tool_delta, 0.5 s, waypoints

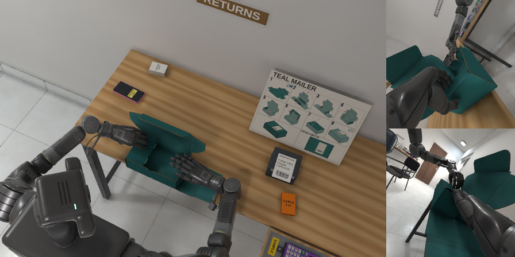R 44 1453 656, -53 81 25, -67 -58 47, 28, tips 49 106 74, 27 144 96, 4 153 102, -18 145 97, -41 123 85. L -154 1388 776, 49 84 22, -83 38 41, 40, tips 15 -21 124, 21 -78 125, 4 -75 125, -12 -72 122, -27 -74 109. Base. Camera 2257, 4 85 53, 100 -5 0

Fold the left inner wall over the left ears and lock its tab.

R503491511503503502502t502498503i500500500m500500500r500500500l501492508 L502505524465481521482t500494500i500506500m500503500r499502500l500503500 B500500500
